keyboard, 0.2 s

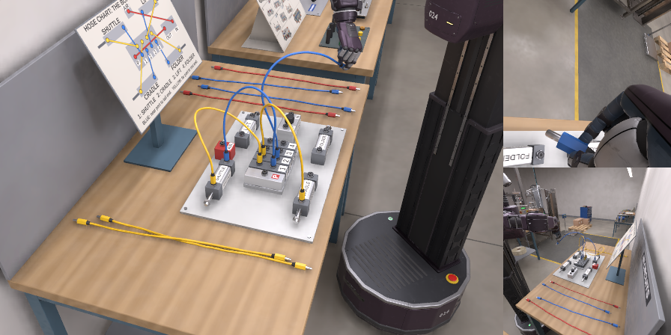R 252 672 1266, -29 95 6, 51 20 -84, 1, tips 14 30 103, 13 50 104, 5 38 53, -9 36 47, -18 36 42. Base. Camera 1839, 0 64 77, 100 1 0

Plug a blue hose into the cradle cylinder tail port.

> d3 r5 s52 k4 e12 l1 x1
